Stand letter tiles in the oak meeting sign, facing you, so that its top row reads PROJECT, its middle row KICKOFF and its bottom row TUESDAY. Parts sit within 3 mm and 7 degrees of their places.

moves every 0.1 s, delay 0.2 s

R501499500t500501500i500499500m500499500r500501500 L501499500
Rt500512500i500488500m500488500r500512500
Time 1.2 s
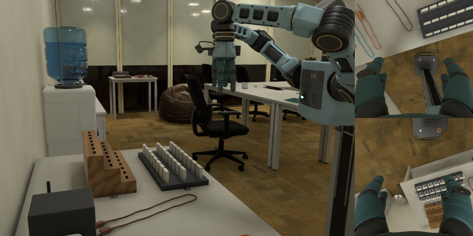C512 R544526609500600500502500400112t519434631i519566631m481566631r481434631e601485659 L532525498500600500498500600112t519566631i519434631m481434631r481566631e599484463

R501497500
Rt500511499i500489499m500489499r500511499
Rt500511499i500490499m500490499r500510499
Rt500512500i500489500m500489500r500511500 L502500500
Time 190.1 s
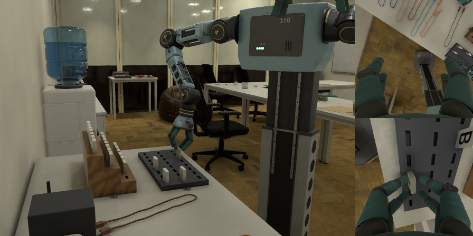C512 R498600576479597493408478468016t519484631i519516631m481516631r481485631e491488625 L566477425500600500423500564112t519566631i519434631m481434631r481566631e636436453

R501502500i500494500m500499500r500501500
Rt500502499i500495498m500495498r500505498
R500499500t500507496i500487493m500485493r500513494
R500490500t500512494i500479489m500478489r500521490
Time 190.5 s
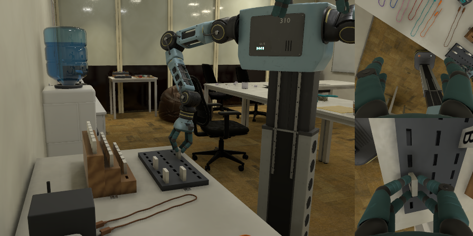C512 R498601576479597493408478468009t519488632i519513632m481514632r481488632e492489625 L566477425500600500423500564112t519566631i519434631m481434631r481566631e636436453

R500481500t500514493i500478488m500477488r500522488
R499473496
R496471490
R491472476i500479489
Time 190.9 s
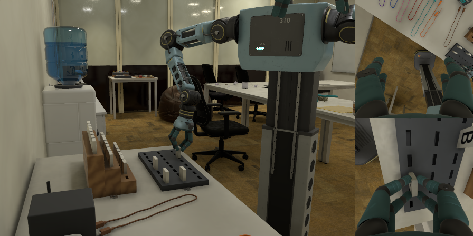C512 R498598576479597493408478468006t519489630i519512631m481512631r481489631e491485625 L566477425500600500423500564112t519566631i519434631m481434631r481566631e636436453

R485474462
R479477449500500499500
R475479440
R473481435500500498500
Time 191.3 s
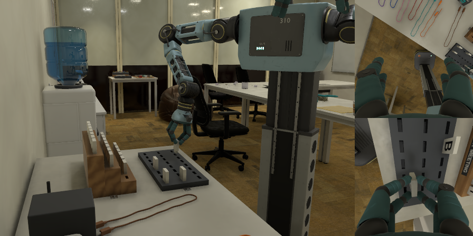C512 R495589568479597493408478469006t519489630i519511630m481512631r481489631e490484624 L566477425500600500423500564112t519566631i519434631m481434631r481566631e636436453

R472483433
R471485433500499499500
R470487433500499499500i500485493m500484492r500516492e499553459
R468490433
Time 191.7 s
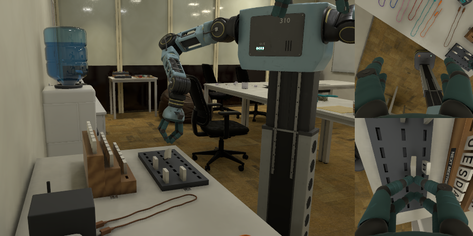C512 R486584547480598494407479469000t519494628i519505628m481506628r481495628e490500619 L566477425500600500423500564112t519566631i519434631m481434631r481566631e636436453

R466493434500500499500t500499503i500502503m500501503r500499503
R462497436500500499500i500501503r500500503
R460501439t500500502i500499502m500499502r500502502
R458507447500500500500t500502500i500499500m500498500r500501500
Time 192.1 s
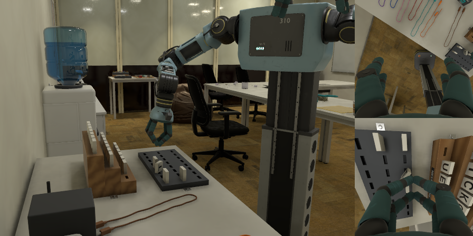C512 R473581523483598494407482468000t519492631i519507631m481507631r481493631e490514602 L566477425500600500423500564112t519566631i519434631m481434631r481566631e636436453

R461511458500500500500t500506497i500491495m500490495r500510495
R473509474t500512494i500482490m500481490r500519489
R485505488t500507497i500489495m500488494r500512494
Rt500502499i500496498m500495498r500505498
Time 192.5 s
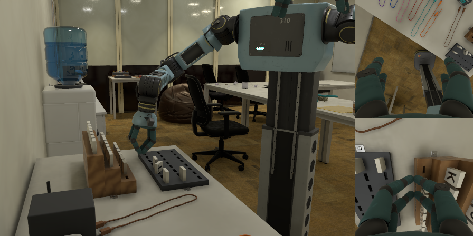C512 R461584508485599495407484468000t519494630i519505630m481506631r481495631e490519584 L566477425500600500423500564112t519566631i519434631m481434631r481566631e636436453

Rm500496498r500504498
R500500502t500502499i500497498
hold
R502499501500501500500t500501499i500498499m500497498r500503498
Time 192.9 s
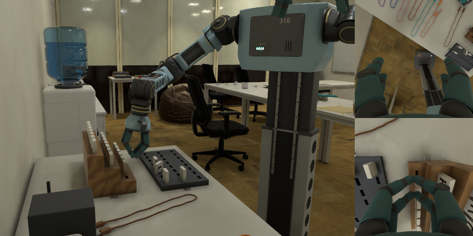C512 R459584507484599495407483468000t519493630i519506630m481507631r481494631e490519583 L566477425500600500423500564112t519566631i519434631m481434631r481566631e636436453

R504499504501503499500t500496500i500503500m500503499r500497499
R507499508503507498500t500490501i500510501m500510500r500489500
R510499513504511497500t500489501i500512501m500512501r500487501
R512500515505513497500r500490501
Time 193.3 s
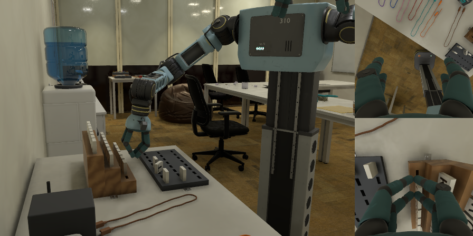C512 R460584508484599496406484470004t519489631i519509631m481510630r481491630e490519583 L566477425500600500423500564112t519566631i519434631m481434631r481566631e636436453

R512500516505513497500m500505500r500495500
R512501515505513497500
R512501515505513497500
R512502515506513497500t500501500i500499500m500499500r500501500
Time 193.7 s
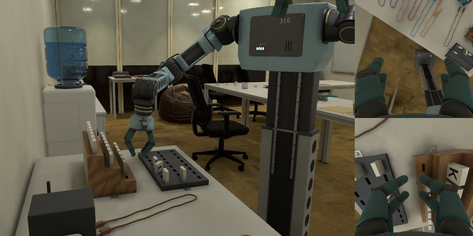C512 R464584513488599503402488483021t519481631i519518631m481519631r481481631e491520584 L566477425500600500423500564112t519566631i519434631m481434631r481566631e636436453

R512503515506513497500i500499500
R512503515506513497500
R512504515505513497500
R512505516505513497500
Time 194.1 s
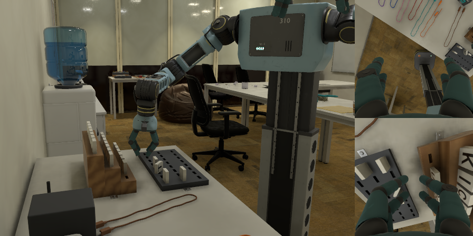C512 R468585518493599512400493499019t519482631i519518631m481518631r481482631e492521585 L566477425500600500423500564112t519566631i519434631m481434631r481566631e636436453

R512506515505514497500
R511507515506514497500
R511508514506514497500
R511510515506514497500
